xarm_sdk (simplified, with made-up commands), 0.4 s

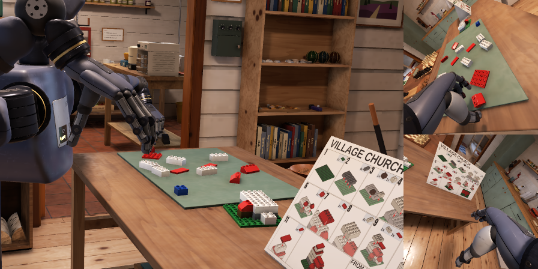R 330 -500 1109, 0 0 -100, 100 0 0, 96, tips 15 -12 123, 21 106 124, 4 106 125, -13 107 122, -28 104 102. L 256 721 857, 0 0 -100, -66 75 0, 39, tips 15 -10 124, 15 -83 125, 7 -44 74, -10 -40 66, -22 -39 59. Base. Camera 485 -1348 1295, -1 98 -19, 100 2 5
right.set_servo_cartesian([330.3, -499.9, 1108.8, -180.0, 0.0, 90.0])
right.set_gripper_position(850)
right.move_thumb(15.0, -12.1, 123.1)
right.move_index(21.1, 105.7, 124.2)
right.move_middle(4.0, 106.3, 125.3)
right.move_ring(-12.5, 106.7, 121.6)
right.move_little(-28.1, 104.4, 102.2)
left.set_servo_cartesian([256.4, 721.4, 857.0, -179.9, -0.2, -138.3])
left.set_gripper_position(341)
left.move_thumb(14.7, -9.9, 124.1)
left.move_index(14.9, -83.1, 125.2)
left.move_middle(6.5, -43.8, 74.2)
left.move_ring(-9.8, -40.3, 66.0)
left.move_little(-21.7, -39.5, 59.1)
base.move(0.0, 0.0, 0.0)

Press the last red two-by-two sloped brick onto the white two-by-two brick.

right.set_servo_cartesian([330.4, -500.2, 1108.6, -180.0, 0.0, 90.0])
left.set_servo_cartesian([257.4, 721.3, 853.0, -180.2, -0.2, -138.4])
left.set_gripper_position(342)
left.move_thumb(14.9, -9.3, 124.0)
left.move_index(14.9, -83.0, 124.7)
left.move_middle(6.6, -44.0, 73.7)
left.move_ring(-9.8, -40.3, 66.2)
left.move_little(-21.5, -39.5, 59.2)
base.move(-0.1, 0.0, 0.0)
